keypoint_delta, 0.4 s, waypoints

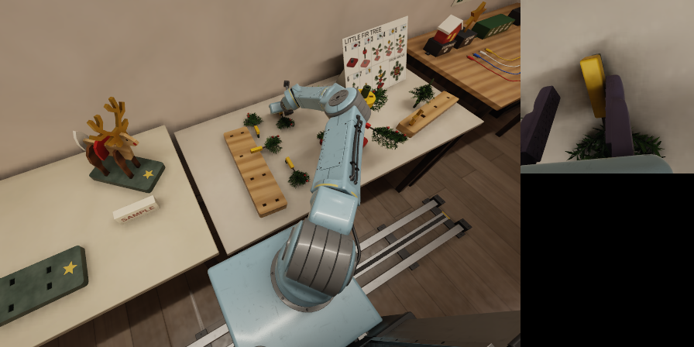R 103 774 877, -19 81 56, 95 0 32, 44. Base. Camera 809, 0 83 55, 100 0 0

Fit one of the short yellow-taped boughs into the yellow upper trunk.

R500499500538502513463501487 B500500500
